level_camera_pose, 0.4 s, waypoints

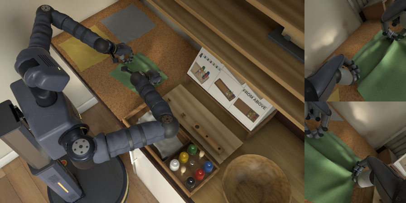R -7 1317 876, 4 100 5, 60 -7 80, 0, tips 17 44 122, 24 57 125, 6 55 124, -10 43 56, -22 42 51. L -137 1305 1014, 7 100 4, -85 8 -52, 0, tips 15 -40 124, 24 -56 126, 6 -55 125, -10 -40 65, -21 -39 59. Base. Camera 1332, 0 87 50, 100 0 0
R498829469504600505560493580000t500500500i500500500m500500500r500500500l500500500 L466826504507600504415508448000t500500500i500500500m500500500r500500500l500500500 B500500500

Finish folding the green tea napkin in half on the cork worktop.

R498829469504600505557494582000t500516493i498491496m499492496l501499501 L465825504505600503417506444014t500509500i500494500m501492500r499500500
